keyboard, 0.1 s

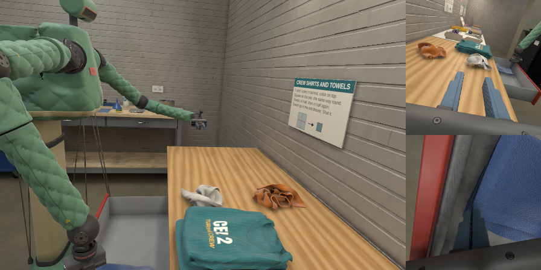R -324 679 632, -1 100 0, 77 0 63, 1. L 11 357 1645, 17 7 -98, -98 0 -17, 30. Base. Camera 1387, 2 24 97, 100 -7 0

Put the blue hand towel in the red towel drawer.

R> z15
